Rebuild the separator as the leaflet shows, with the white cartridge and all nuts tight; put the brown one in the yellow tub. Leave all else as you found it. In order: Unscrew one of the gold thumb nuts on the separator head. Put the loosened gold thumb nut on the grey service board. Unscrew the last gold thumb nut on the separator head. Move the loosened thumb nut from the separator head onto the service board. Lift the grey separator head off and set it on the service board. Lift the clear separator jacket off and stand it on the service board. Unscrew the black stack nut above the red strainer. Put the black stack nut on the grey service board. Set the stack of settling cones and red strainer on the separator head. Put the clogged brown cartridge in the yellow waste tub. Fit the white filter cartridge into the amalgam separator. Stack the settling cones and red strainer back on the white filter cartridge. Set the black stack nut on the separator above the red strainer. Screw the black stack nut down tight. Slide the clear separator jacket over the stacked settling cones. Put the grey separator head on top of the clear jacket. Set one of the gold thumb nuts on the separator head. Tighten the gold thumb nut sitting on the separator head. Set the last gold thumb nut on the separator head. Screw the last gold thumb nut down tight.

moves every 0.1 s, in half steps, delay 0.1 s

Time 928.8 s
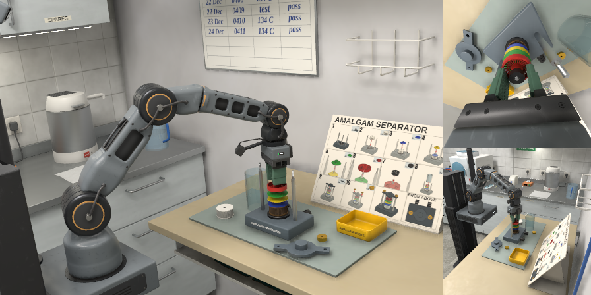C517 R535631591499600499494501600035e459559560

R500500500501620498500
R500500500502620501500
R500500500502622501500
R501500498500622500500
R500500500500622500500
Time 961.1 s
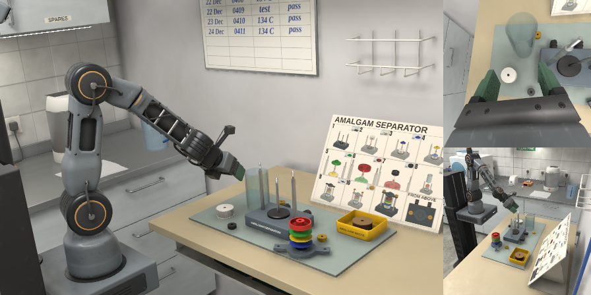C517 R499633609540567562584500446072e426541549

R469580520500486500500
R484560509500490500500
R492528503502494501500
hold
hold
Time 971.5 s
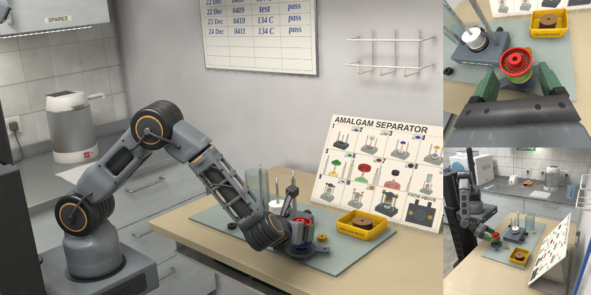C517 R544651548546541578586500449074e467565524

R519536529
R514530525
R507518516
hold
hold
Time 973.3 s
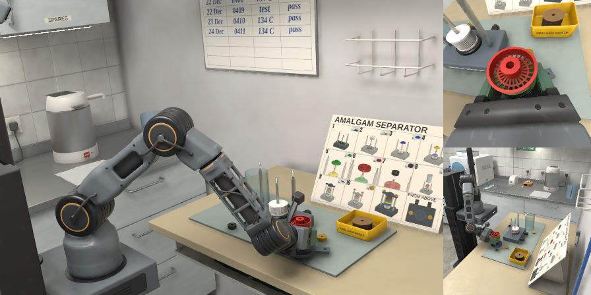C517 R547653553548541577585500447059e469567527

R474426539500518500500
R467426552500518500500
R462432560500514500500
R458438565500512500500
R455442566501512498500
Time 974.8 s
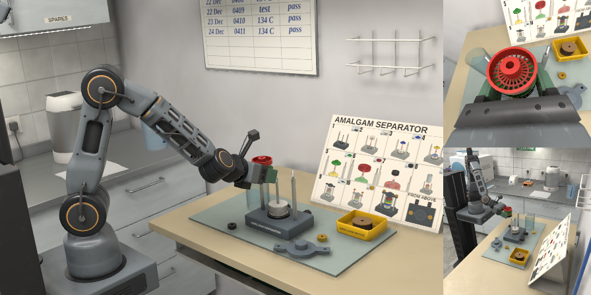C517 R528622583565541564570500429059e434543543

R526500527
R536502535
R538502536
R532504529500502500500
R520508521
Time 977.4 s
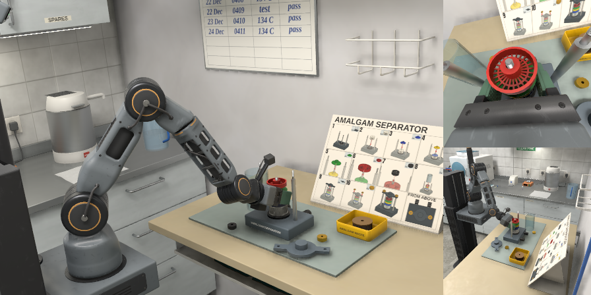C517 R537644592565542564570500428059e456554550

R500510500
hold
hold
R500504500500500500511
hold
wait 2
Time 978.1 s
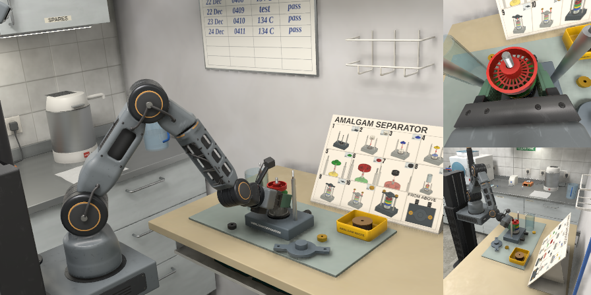C517 R537646592565541564570500429060e457555550

hold
hold
R491492490
R475482475
R461476461494498498500
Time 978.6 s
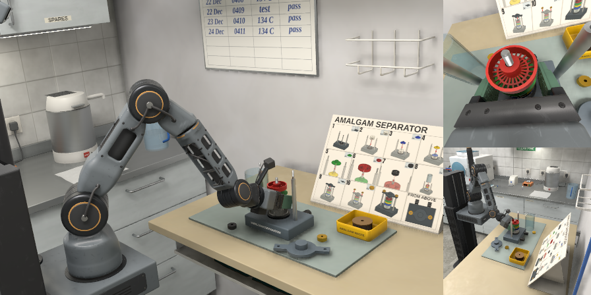C517 R536645591565541564570500428070e455553549

R455474455485492494500
R453478460465482486470
R452484469438466478500
R454494480423454472500
R457502490418446473500
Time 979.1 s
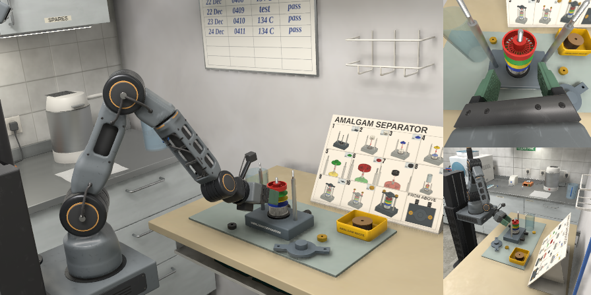C517 R522639581558557558581464454062e440545544

R457506501421440476500
R456510509425436478500
R460516515430434482500
R466518517439434487500
R469520520444434489500
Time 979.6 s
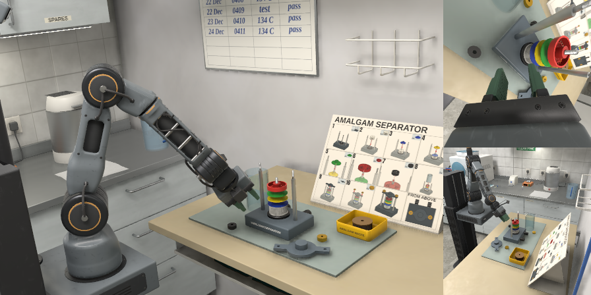C517 R511642583541581542574443536040e432542546

R470522523445428492500
R468524526446422496500
R471526525447418499500
R474528524450414502500
R476528523455410506500
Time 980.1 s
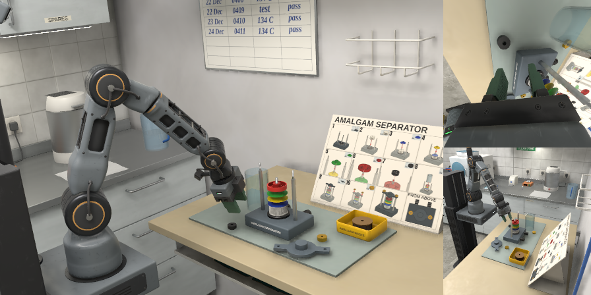C517 R504648590523594524529470591040e436544552

R480526518459406512500
R485524511464406516500
R489520506469412518500
R495512502482446512500
R497504501
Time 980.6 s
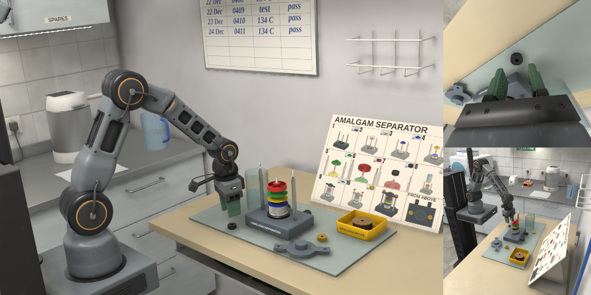C517 R500654593500600501451499587040e444549560

R498500499500498500500
hold
R502504501
R502524501
R502546501
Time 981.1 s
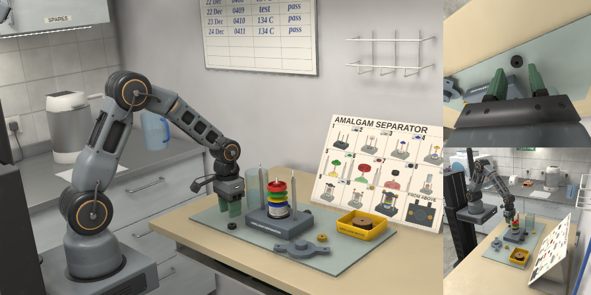C517 R500655593500600500448500586040e445550561

R499556502
R500550500
R498530499
hold
R500500500
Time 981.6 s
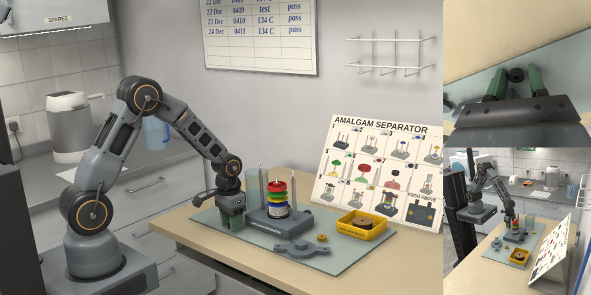C517 R500666593499600500449500586040e450554564

R500500500500500500476
hold
hold
hold
hold
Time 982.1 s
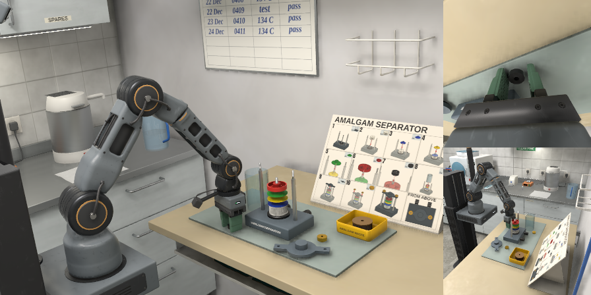C517 R500666593499600500449500586028e450554564

hold
hold
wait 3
R501472498500482500500
R501444496500460500500
R504424489500434500500
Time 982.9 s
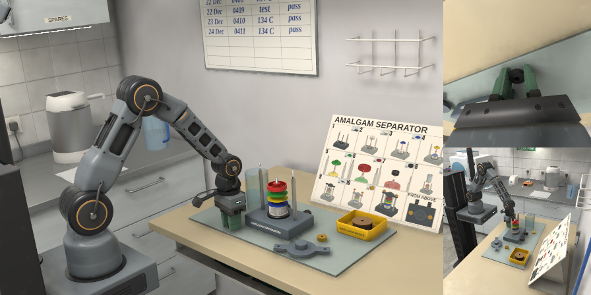C517 R500662593500600500441500581025e447551562

R509418482500412500500
R517418479500402500500
R526422476498400499500
R538428478498398499500
R548434482498398499500
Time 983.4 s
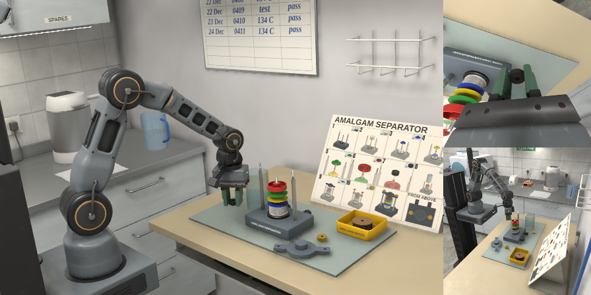C517 R504641588500600500401500511026e440546555

R557440490500400500500
R565446497500400500500
R573454505498398499500
R576462510498398499500
R571470515500398500500
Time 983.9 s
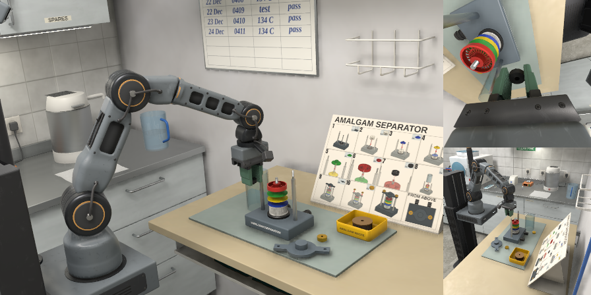C517 R523626587499600500440499420026e449551556

R564480518501398498500
R550494515501398498500
R534504511500406500500
R519506507500440500500
hold
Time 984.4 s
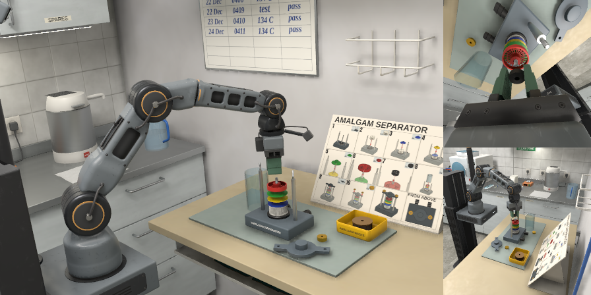C517 R535624590499600500514500401025e458558559

hold
hold
R500506500
R500512500
R500514500
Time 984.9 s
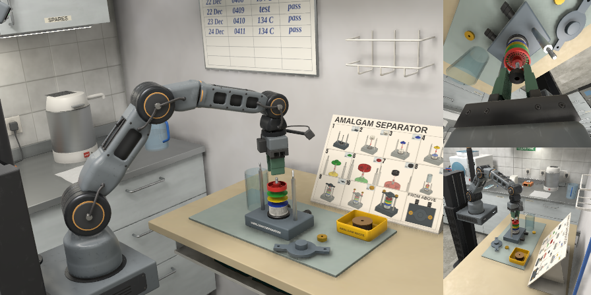C517 R535625591499600500518500402025e458558560

R500514500
R500514500
R500512500
R500508500
hold
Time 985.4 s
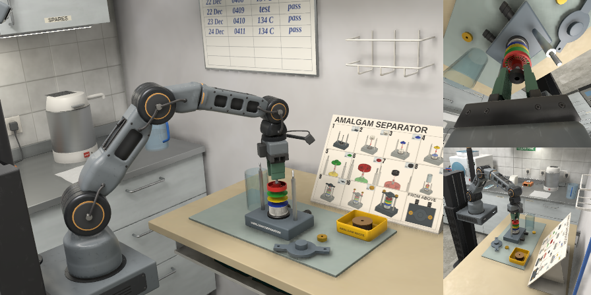C517 R535628591499600500518500402025e459559560

hold
hold
R500510500
R500518500500508500500
R502516501500548500500
R502506501501594498500
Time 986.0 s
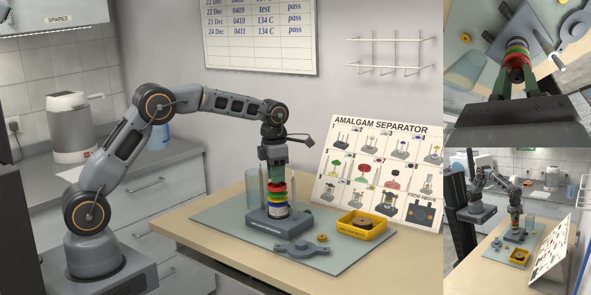C517 R535631590499600500512500401025e459559560

R502502501501616498500
R502502501500620500500
R500502500502622501500
R500502500502624501500
R500502500500622500500
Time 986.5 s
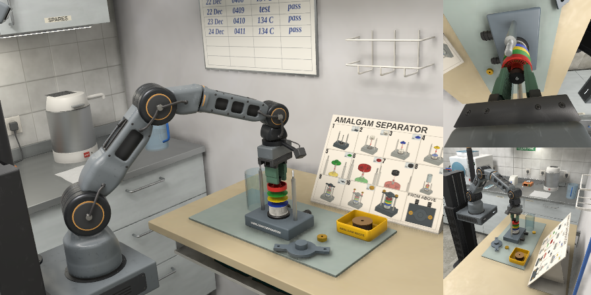C517 R535631590499600500418499442025e459559560

R500502500500620500500
R498502499500622500500
R498502499500622500500
R498502499500622500500
R497502501500622500500
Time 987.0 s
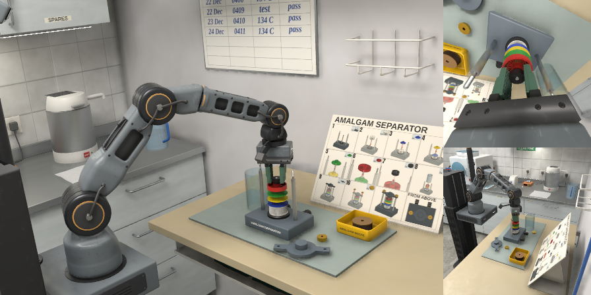C517 R535631590500600500418500558025e459559560

R497502501500622500500
R497502501502620501500
R497502501502620501500
R497502501502622501500
R499500504500622500500
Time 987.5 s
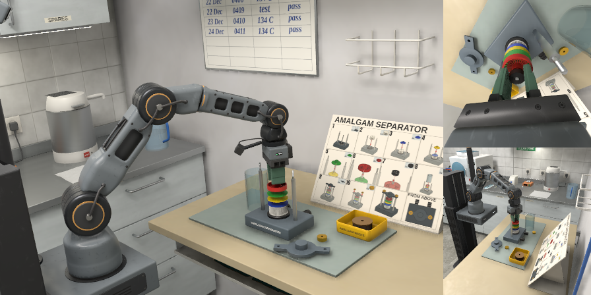C517 R535631590500600500505500600025e459559560

R499500504500620500500
R499500504502622501500
R499500504502622501500
R499500504502622501500
R499500504502620501500
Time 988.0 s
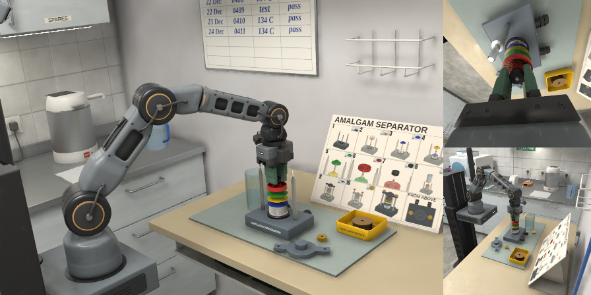C517 R535631591499600500592501539025e459559560

R499500504502622501500
R499500502500622500500
R499500502500622500500
R499500502502614501510
R499500502500576500500
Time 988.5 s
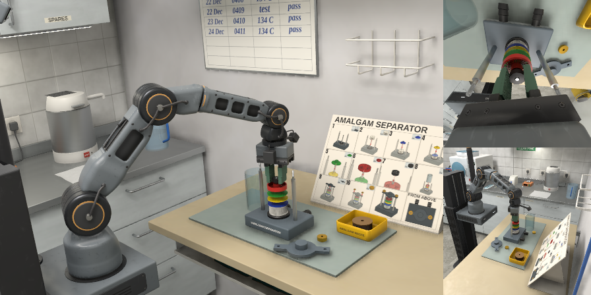C517 R535631591499600500575500434025e459559560

R499500502500528500500
R499500502500462500500
R500500500501408498500
R500498500500384500500
R500498500500380500500
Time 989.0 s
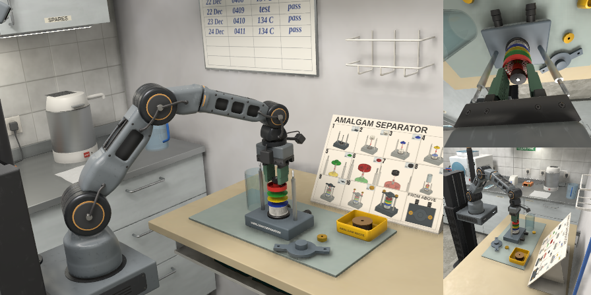C517 R535631591500600500587500450035e459559560

R502500501500378500500
R500500500500378500500
R500500500500380500500
R500500500500378500500
R500500500500378500500
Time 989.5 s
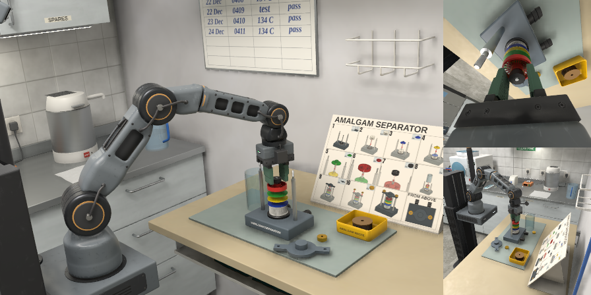C517 R535631591499600500583500556035e459559560

R501500498500378500500
R500500500500378500500
R500500500500378500500
R500500500498378499500
R500500500498380499500
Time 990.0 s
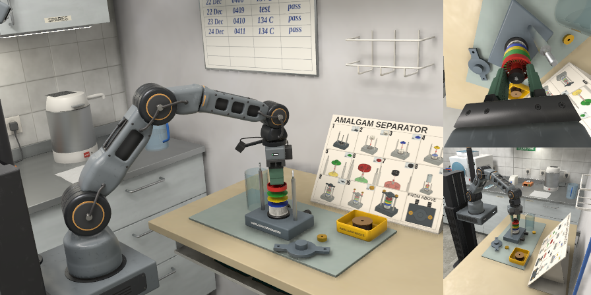C517 R535631591499600500474500597035e459559560

R498500499500378500500
R498500499500378500500
R500498500500380500500
R500498500500380500500
R500500500500380500500
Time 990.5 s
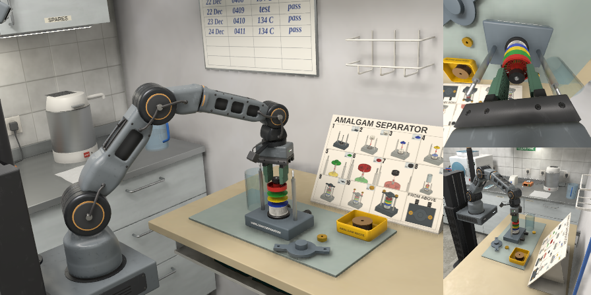C517 R535631591499600500405499530035e459559560

R500500500500378500500
R500500500500378500500
R500500500498378499500
R500500500498378499500
R500500500500380500500
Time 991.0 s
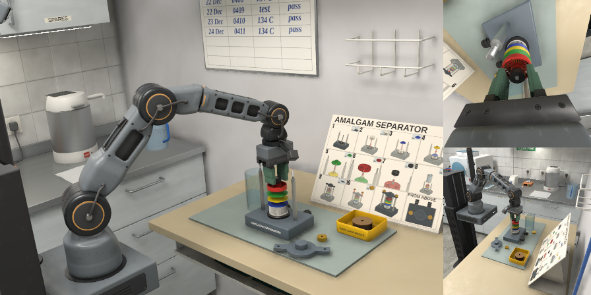C517 R535631591499600499432499426035e459559560

R500500500500380500500
R500500500500386500482
R500500500500422500500
R500500500500464500500
R500500500500488500500
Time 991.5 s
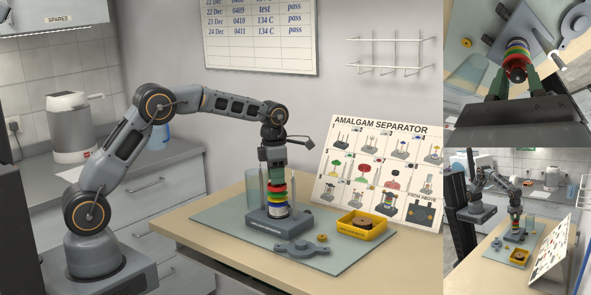C517 R535631591499600500516500401030e459559560

hold
hold
hold
hold
R499500502500550500500
R499500502500600500500
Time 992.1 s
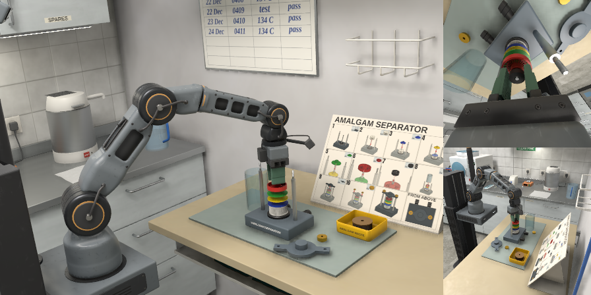C517 R535631590499600500506500400026e459559560

R499500502500622500500
R499500502500624500500
R499500502500624500500
R499500502500624500500
R499500502501622498500
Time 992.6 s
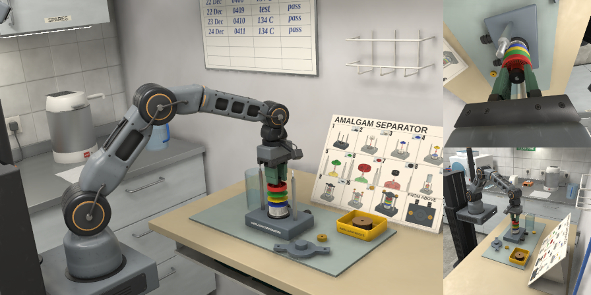C517 R535631590499600500413499451026e459559560

R499500502501624498500
R499500502500624500500
R499500502502622501500
R499500502501622498500
R499500502500624500500
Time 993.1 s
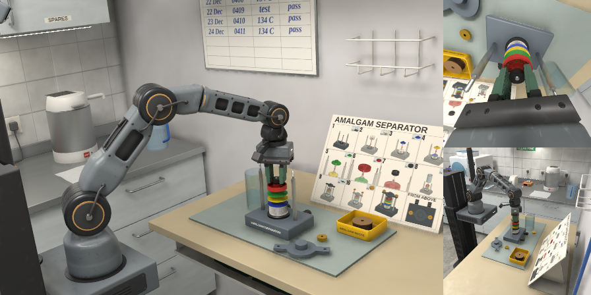C517 R535631590499600500418499557026e459559560

R497500501500622500500
R497500501500622500500
R497500501500622500500
R497500501500622500500
R497500501500620500500
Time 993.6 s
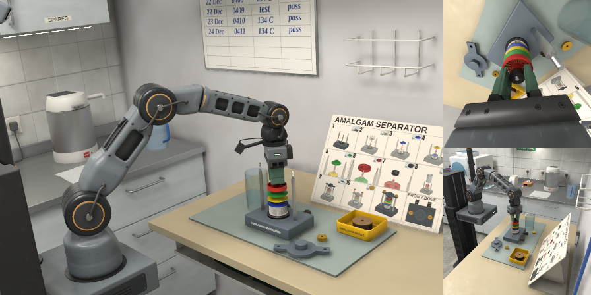C517 R535631590499600500527501596026e459559560

R499500502500622500500
R499500502500622500500
R499500502500622500500
R499500502500622500500
R499500502500622500500
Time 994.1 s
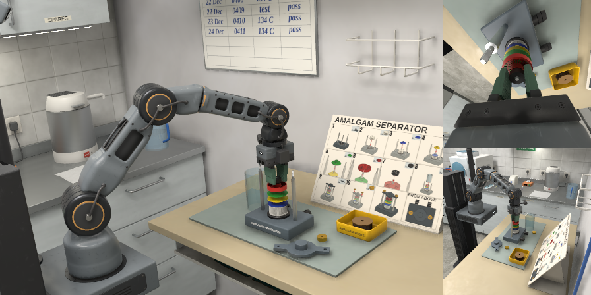C517 R535631590499600500599501517026e459559560

R499500502500620500500
R499500502500622500500
R499500502500622500500
R499500502500614500510
R499500502500576500508
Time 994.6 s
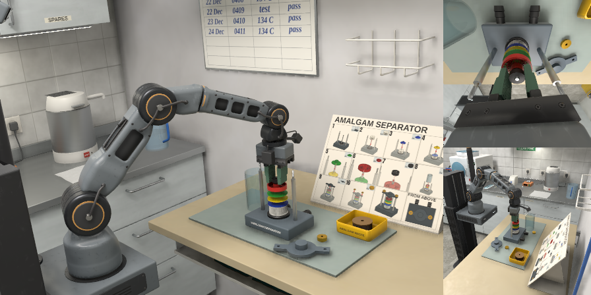C517 R535631590499600500563500422026e459559560

R499500502500528500500
R499500502500462500500
R499498502500408500500
R500498500500384500500
R501500498500380500500
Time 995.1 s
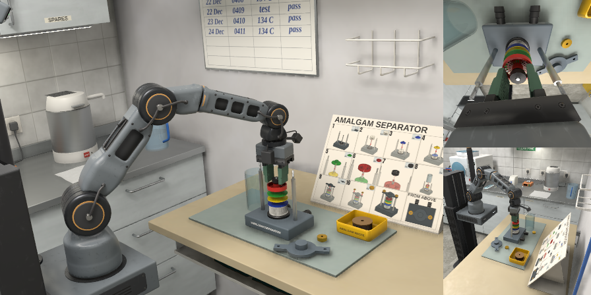C517 R535631591499600500592501460034e459559560

R500500500500378500500
R500500500500378500500
R500500500500378500500
R500500500500378500500
R500500500500378500500
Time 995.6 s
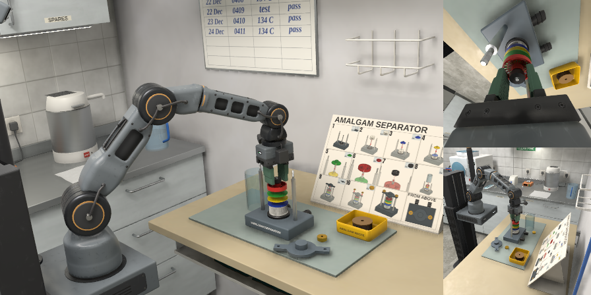C517 R535631591499600500576501565034e459559560

R500500500500378500500
R500500500500380500500
R500500500500380500500
R500500500500378500500
R500500500500378500500
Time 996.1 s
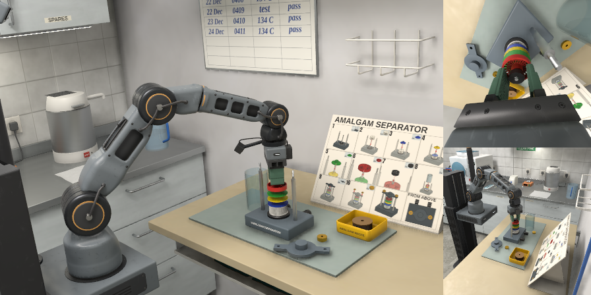C517 R535631591499600500474499597034e459559560

R500500500498378499500
R500500500498378499500
R500500500500380500500
R500500500500378500500
R500500500500380500500
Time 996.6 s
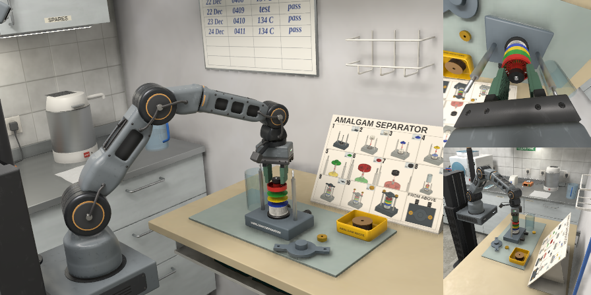C517 R535631591499600500402499518034e459559560

R500500500500380500500
R500500500500380500500
R501500498500378500500
R500500500500378500500
R500500500500378500500
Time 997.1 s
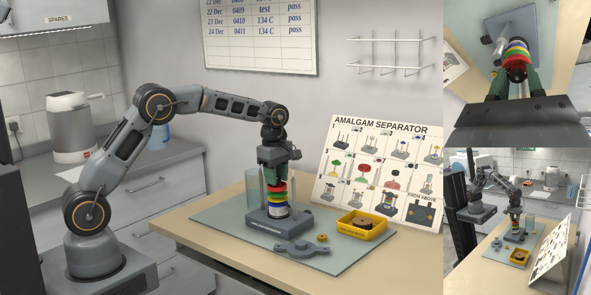C517 R535631591499600500441499420034e459559560

R500500500500378500500
R500500500501386498482
R500500500501424498500
R500498500500464500500
R500500500500488500500
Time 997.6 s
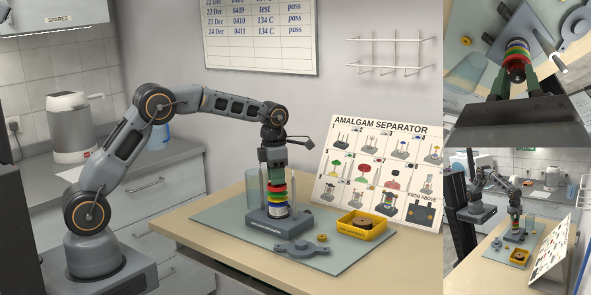C517 R535631590499600500517500401027e459559560

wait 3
R499500502
R499500502500500500500
hold
hold
R499500502500550500500
R499500502500600500500
R499500502500620500500
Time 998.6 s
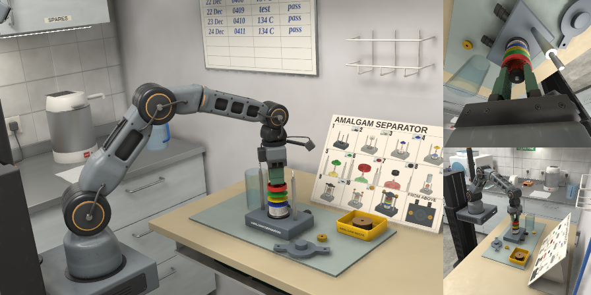C517 R535631590499600500484500401026e459559560

R499500502500622500500
R499500502500622500500
R499500502500622500500
R500500500502622501500
R500500500502624501500
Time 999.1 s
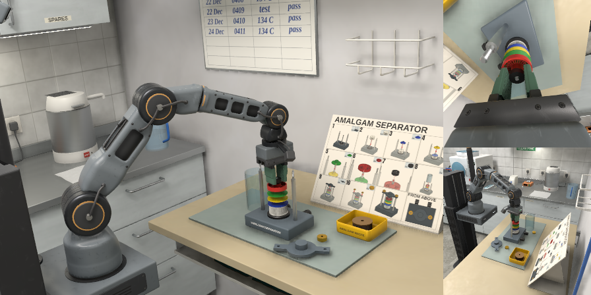C517 R535631591499600500404499472026e459559560

R500500500500622500500
R498500499500620500500
R498500499500622500500
R497500501502622501500
R497500501502622501500
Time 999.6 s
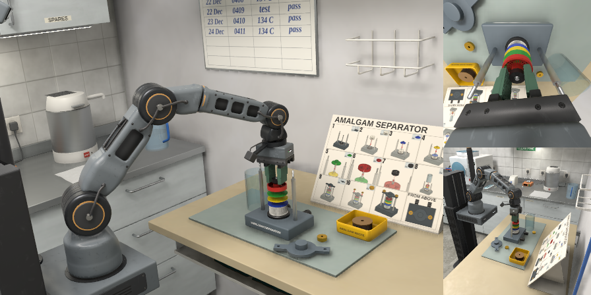C517 R535631591500600500433500574026e459559560

R497500501502622501500
R497500501502620501500
R497500501502620501500
R497500501502622501500
R497500501502622501500
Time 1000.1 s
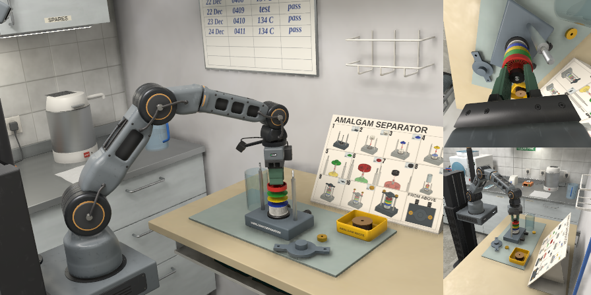C517 R535631590500600499538501593026e459559560

R497500501502622501500
R497500503502620501500
R497500503502622501500
R499500504502622501500
R499500504500622500500
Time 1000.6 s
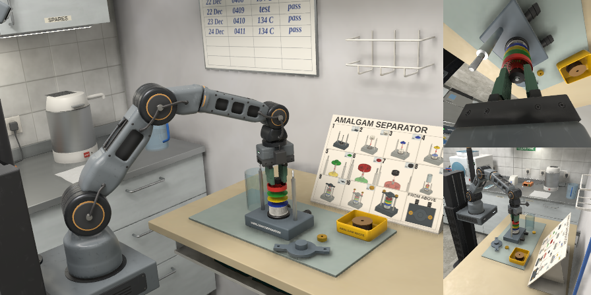C517 R535631590499600500600501506026e459559560

R499500504500620500500
R499500504500620500500
R499500504501614498510
R499500504501578498509
R499500504500530500500
